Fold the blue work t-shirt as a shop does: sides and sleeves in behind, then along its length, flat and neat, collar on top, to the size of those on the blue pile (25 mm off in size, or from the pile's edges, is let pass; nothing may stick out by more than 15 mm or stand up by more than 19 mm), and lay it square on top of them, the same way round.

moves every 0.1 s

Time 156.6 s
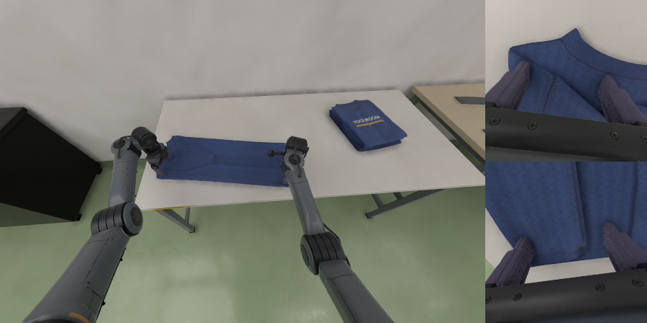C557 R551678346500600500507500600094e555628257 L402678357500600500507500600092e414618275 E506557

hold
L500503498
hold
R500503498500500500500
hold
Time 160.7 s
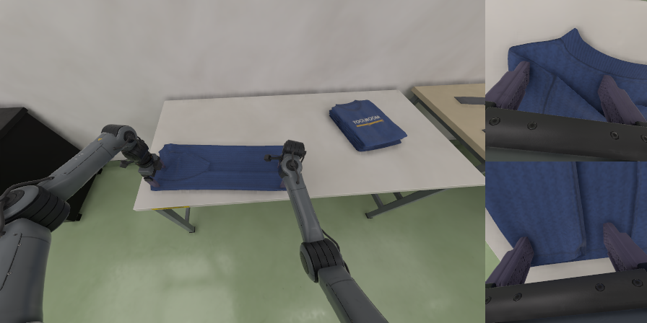C557 R548678341500600500500500600094e555632253 L398678341500600500500500600092e383589273 E506557

R496503493500498500500 L495503481500498500500
R496503493500498500500 L495503481500498500500
R497503493500498500500 L495504482500498500500
R497503493500498500500 L496503483500498500500
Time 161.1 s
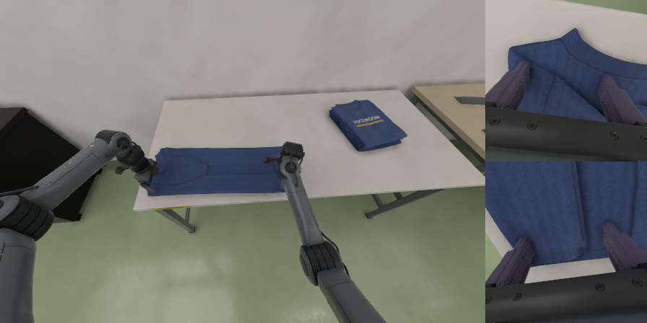C557 R546678339500600500497500600094e555634251 L396678334500600500497500600092e377589267 E506557

R497503494 L496503483500498500500
R497503494500499500500 L496504484500498500500
R497503494500498500500 L496503485500498500500
R497503494 L496503486500498500500
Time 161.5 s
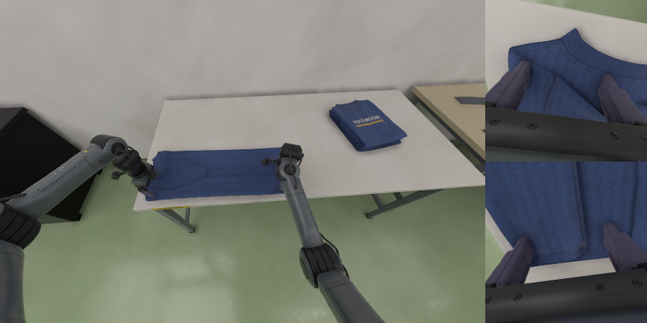C557 R545678338500600499494501600094e555635250 L395678329500600500495500600092e373589263 E506557

R498503495501499500500 L497504487
R498503496 L497504489500499500500
R499503496 L497503492
hold
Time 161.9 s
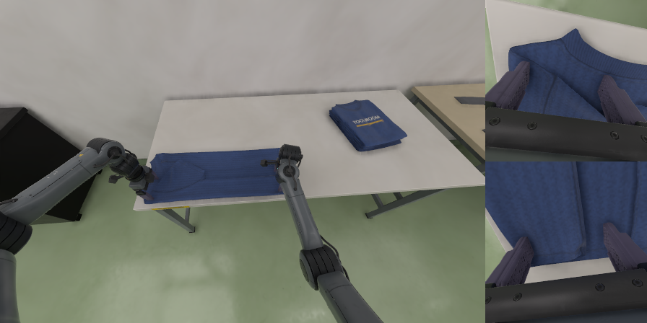C557 R544678337500600500493500600094e555636249 L394678326501600500493500600092e371588260 E506557

R500497497 L499497496
R500489498 L499489497
R500480499 L498480498
R500474500 L499474500
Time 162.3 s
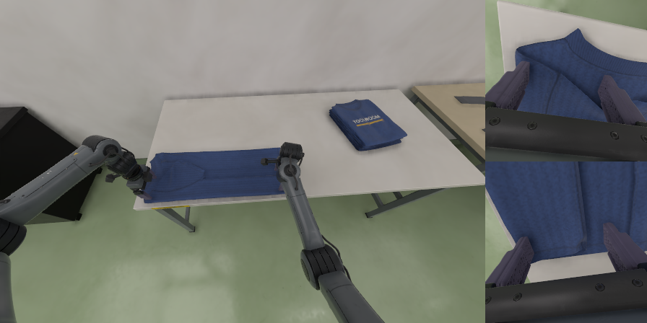C557 R544673336500600500493500600094e556635249 L394673325500600500493500600093e369586259 E506557

R500476501 L500476501
R500481501 L500482500e498486502
R500490500 L500490499
hold
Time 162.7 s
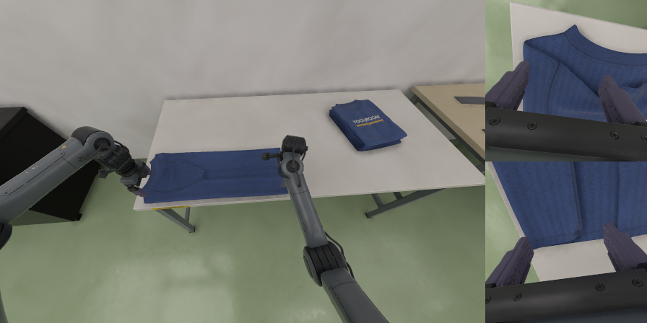C557 R544665336500600500493500600094e557634251 L394665325500600501493499600093e368582259 E506557

hold
hold
hold
R500500500
B500500496
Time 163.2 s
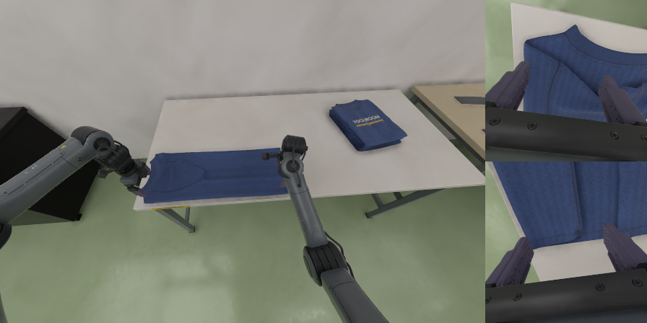C557 R544665336500600500493500600094e557634251 L394665325500600500493500600093e368582259 E506557

B500500484
B500500467
B500500452
B500500441
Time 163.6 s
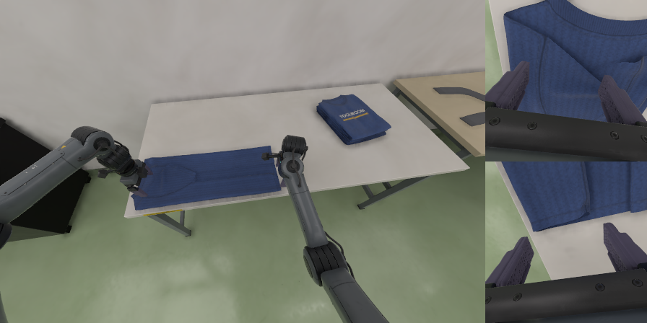C557 R544665336500600500493500600094e559634250 L394665325500600500493500600093e370582262 E506557

B500500437
B500500440
B500500448
B500500462
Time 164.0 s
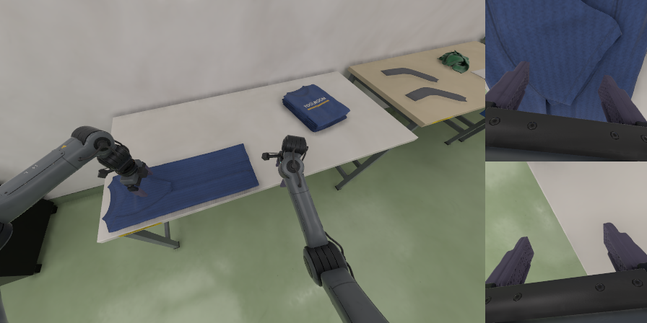C557 R544665336500600500493500600094e558634250 L394665325500600500493500600093e370582262 E506557

B500500479
hold
hold
hold
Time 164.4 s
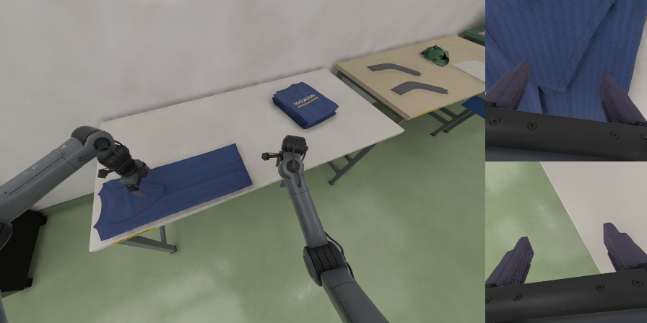C557 R544665336500600500493500600094e557634251 L394665325500600500493500600093e368582259 E506557

hold
hold
L500500500
R498497502501499499500
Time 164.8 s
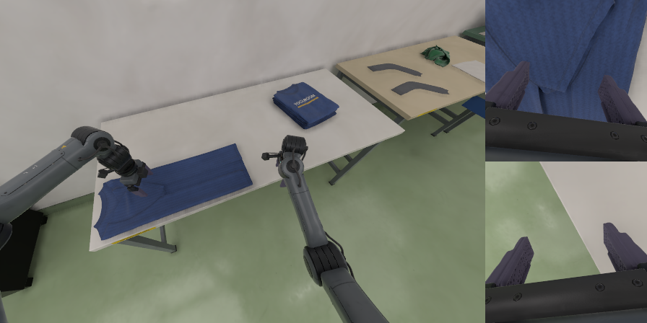C557 R544665336500600500493500600094e557634251 L394665325500600500493500600093e368582259 E506557

R495493507503496497500
R493488512505494495500
R490484515507492493500
R486479518508489491500
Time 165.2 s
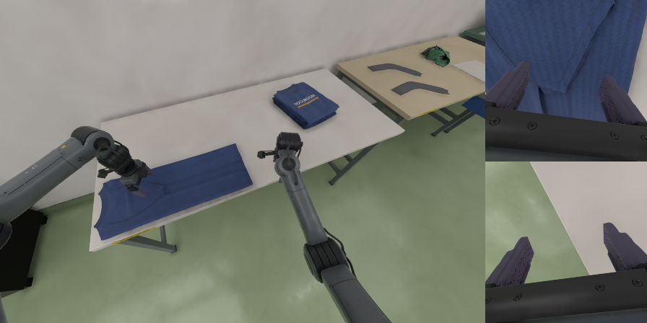C557 R541660341507599508484494599094e558632254 L394665325500600500493500600093e368582259 E506557

R481474522510487489500
R476470524512485487500
R472467525514482485500
R467464524515480484500
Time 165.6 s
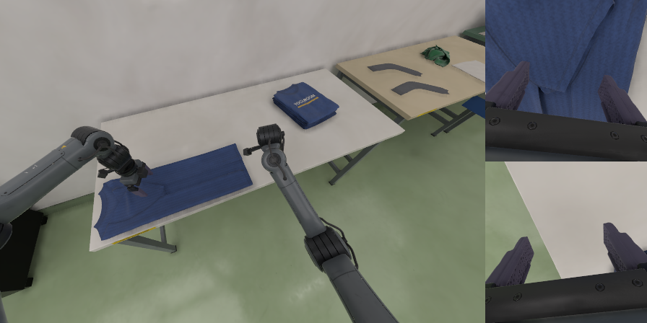C557 R531647351523593529459482590094e558625260 L394665325500600500493500600093e368582259 E506557

R463463522516478483500
R458463520516477482500
R454466516516475480500
R452470512516474479500
